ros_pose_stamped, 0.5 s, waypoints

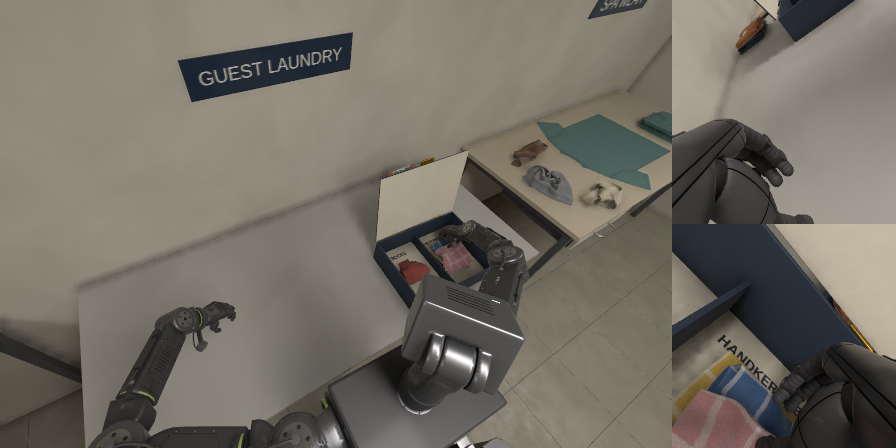R 488 -637 57, -6 -10 -99, 100 -2 -6, 30, tips 13 17 104, 18 59 105, 3 60 105, -11 61 103, -24 61 92. L 496 297 163, 0 0 -100, -43 90 -1, 34, tips 13 -16 105, 18 -63 105, 3 -62 105, -11 -63 102, -23 -65 92. Base. Camera 29 197 1116, 55 -32 -77, -46 -89 5
right_pose: {position: {x: 0.4881, y: -0.6372, z: 0.0569}, orientation: {x: 0.713, y: 0.699, z: -0.059, w: 0.015}}
right_gripper: {position: 0.0296}
right_thumb: {thumb_x: 0.0128, thumb_y: 0.0175, thumb_z: 0.1043}
right_index: {index_x: 0.0176, index_y: 0.0590, index_z: 0.1054}
right_middle: {middle_x: 0.0033, middle_y: 0.0604, middle_z: 0.1052}
right_ring: {ring_x: -0.0113, ring_y: 0.0608, ring_z: 0.1030}
right_little: {little_x: -0.0242, little_y: 0.0606, little_z: 0.0920}
left_pose: {position: {x: 0.4958, y: 0.2974, z: 0.1627}, orientation: {x: -0.219, y: 0.976, z: -0.003, w: 0.001}}
left_gripper: {position: 0.0340}
left_thumb: {thumb_x: 0.0127, thumb_y: -0.0159, thumb_z: 0.1047}
left_index: {index_x: 0.0176, index_y: -0.0627, index_z: 0.1049}
left_middle: {middle_x: 0.0032, middle_y: -0.0623, middle_z: 0.1052}
left_ring: {ring_x: -0.0106, ring_y: -0.0629, ring_z: 0.1021}
left_little: {little_x: -0.0229, little_y: -0.0646, little_z: 0.0918}
base: {forward: 0.0000, left: 0.0000, turn_left: 0.000}

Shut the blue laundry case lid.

right_pose: {position: {x: 0.4980, y: -0.6375, z: 0.0580}, orientation: {x: 0.715, y: 0.697, z: -0.026, w: 0.047}}
right_gripper: {position: 0.0339}
right_thumb: {thumb_x: 0.0129, thumb_y: 0.0156, thumb_z: 0.1042}
right_index: {index_x: 0.0176, index_y: 0.0630, index_z: 0.1051}
right_middle: {middle_x: 0.0034, middle_y: 0.0619, middle_z: 0.1052}
right_ring: {ring_x: -0.0104, ring_y: 0.0629, ring_z: 0.1023}
right_little: {little_x: -0.0239, little_y: 0.0636, little_z: 0.0920}
left_gripper: {position: 0.0341}
left_thumb: {thumb_x: 0.0130, thumb_y: -0.0161, thumb_z: 0.1046}
left_ring: {ring_x: -0.0104, ring_y: -0.0624, ring_z: 0.1020}
left_little: {little_x: -0.0232, little_y: -0.0642, little_z: 0.0913}
